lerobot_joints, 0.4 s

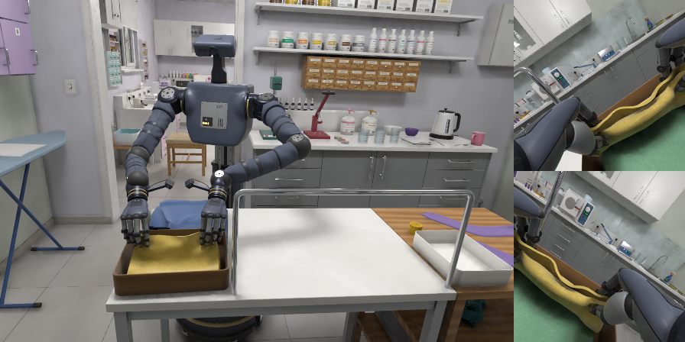R joints 47 9 -46 62 29 -32 16, 731 -1 103, 34 26 -91, 84 36 41, 3, tips 17 36 125, 22 54 127, 3 53 125, -12 44 120, -28 49 109. L joints 68 35 -96 90 5 -62 102, 676 165 103, 42 -1 -91, -89 -22 -40, 5, tips 15 -31 126, 21 -51 126, 4 -52 126, -12 -45 121, -28 -49 109. Torso joints 743. Base. Camera 1496 482 614, -93 -19 -31, -21 98 4
{"right_j1.pos": 47.0, "right_j2.pos": 9.4, "right_j3.pos": -46.0, "right_j4.pos": 62.4, "right_j5.pos": 29.1, "right_j6.pos": -32.5, "right_j7.pos": 15.8, "right_grip.pos": 3, "right_thumb_x.pos": 16.5, "right_thumb_y.pos": 35.9, "right_thumb_z.pos": 125.1, "right_index_x.pos": 21.8, "right_index_y.pos": 54.5, "right_index_z.pos": 126.8, "right_middle_x.pos": 2.8, "right_middle_y.pos": 52.5, "right_middle_z.pos": 125.1, "right_ring_x.pos": -11.9, "right_ring_y.pos": 43.5, "right_ring_z.pos": 119.7, "right_little_x.pos": -28.0, "right_little_y.pos": 49.0, "right_little_z.pos": 109.4, "left_j1.pos": 68.3, "left_j2.pos": 35.3, "left_j3.pos": -95.7, "left_j4.pos": 90.2, "left_j5.pos": 5.2, "left_j6.pos": -61.7, "left_j7.pos": 102.3, "left_grip.pos": 6, "left_thumb_x.pos": 14.7, "left_thumb_y.pos": -31.3, "left_thumb_z.pos": 125.9, "left_index_x.pos": 20.5, "left_index_y.pos": -51.3, "left_index_z.pos": 125.9, "left_middle_x.pos": 3.9, "left_middle_y.pos": -52.0, "left_middle_z.pos": 125.8, "left_ring_x.pos": -11.8, "left_ring_y.pos": -45.0, "left_ring_z.pos": 120.8, "left_little_x.pos": -27.6, "left_little_y.pos": -48.9, "left_little_z.pos": 109.2, "t1.pos": 742.7, "forward.pos": 0.0, "left.pos": 0.0, "turn_left.pos": 0.0}

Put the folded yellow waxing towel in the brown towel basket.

{"right_j1.pos": 44.5, "right_j2.pos": 11.0, "right_j3.pos": -46.3, "right_j4.pos": 65.8, "right_j5.pos": 28.3, "right_j6.pos": -34.9, "right_j7.pos": 17.3, "right_grip.pos": 0, "right_thumb_x.pos": 18.7, "right_thumb_y.pos": 70.1, "right_thumb_z.pos": 108.9, "right_index_x.pos": 19.2, "right_index_y.pos": 33.3, "right_index_z.pos": 117.6, "right_middle_x.pos": 4.7, "right_middle_y.pos": 43.9, "right_middle_z.pos": 121.1, "right_ring_x.pos": -11.8, "right_ring_y.pos": 43.3, "right_ring_z.pos": 119.6, "right_little_x.pos": -27.5, "right_little_y.pos": 49.8, "right_little_z.pos": 109.4, "left_j1.pos": 66.6, "left_j2.pos": 35.4, "left_j3.pos": -95.9, "left_j4.pos": 92.1, "left_j5.pos": 5.7, "left_j6.pos": -63.1, "left_j7.pos": 102.9, "left_grip.pos": 0, "left_thumb_x.pos": 19.0, "left_thumb_y.pos": -70.3, "left_thumb_z.pos": 108.4, "left_index_x.pos": 19.1, "left_index_y.pos": -30.8, "left_index_z.pos": 117.0, "left_middle_x.pos": 4.6, "left_middle_y.pos": -42.1, "left_middle_z.pos": 121.2, "left_ring_x.pos": -11.3, "left_ring_y.pos": -42.9, "left_ring_z.pos": 119.8, "left_little_x.pos": -27.7, "left_little_y.pos": -49.6, "left_little_z.pos": 109.2, "t1.pos": 742.0, "forward.pos": 0.0, "left.pos": 0.0, "turn_left.pos": 0.0}
